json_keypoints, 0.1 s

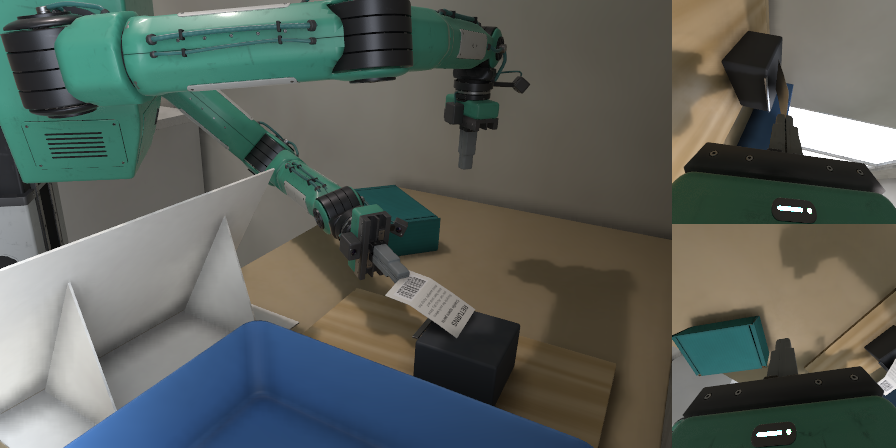R 717 -82 221, 0 1 -100, 16 -99 -1, 0. L 520 -334 129, 27 -95 -15, 3 -15 99, 0. Base. Camera 297 -1041 511, 16 91 -38, 98 -17 0
{"right": {"points": [717.7, -82.6, 341.3, 715.9, -72.0, 221.4, 719.0, -91.8, 221.3]}, "left": {"points": [487.6, -220.1, 147.0, 520.0, -335.8, 139.2, 519.4, -332.8, 119.3]}, "base": [0.0, 0.0, 0.000]}

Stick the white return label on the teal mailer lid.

{"right": {"points": [718.0, -82.1, 341.1, 716.2, -71.8, 221.2, 719.3, -91.5, 221.1]}, "left": {"points": [480.7, -175.8, 173.0, 520.7, -289.2, 165.9, 519.9, -286.5, 146.1]}}
